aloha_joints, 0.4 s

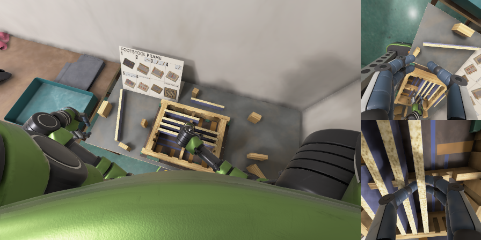R joints -46 -15 97 -37 -67 -106, 333 -39 861, -2 2 -100, -95 30 3, 10, tips 0 -13 145, 12 14 146, -12 14 146. L joints 52 -14 140 30 -97 141, 303 419 1114, 0 0 -100, 100 3 0, 24, tips 0 21 146, 12 -20 146, -12 -20 146. Torso joints 799. Base. Head 0 69. Camera 88 1 1778, 36 0 -93, 0 -100 0
[0.913, -0.241, 2.439, 0.524, -1.687, 2.461, 0.19, 0.000, 0.021, 0.146, 0.012, -0.020, 0.146, -0.012, -0.020, 0.146, -0.807, -0.262, 1.701, -0.642, -1.172, -1.853, 0.08, 0.000, -0.013, 0.145, 0.012, 0.014, 0.146, -0.012, 0.014, 0.146, 0.799, 0.000, 0.000, 0.000, -0.002, 1.200]

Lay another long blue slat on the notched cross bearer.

[0.912, -0.240, 2.438, 0.524, -1.687, 2.461, 0.19, 0.000, 0.021, 0.146, 0.012, -0.020, 0.146, -0.012, -0.020, 0.146, -0.806, -0.260, 1.693, -0.642, -1.167, -1.850, 0.13, 0.000, -0.017, 0.145, 0.012, 0.018, 0.146, -0.012, 0.018, 0.146, 0.799, 0.000, 0.000, 0.000, -0.001, 1.200]
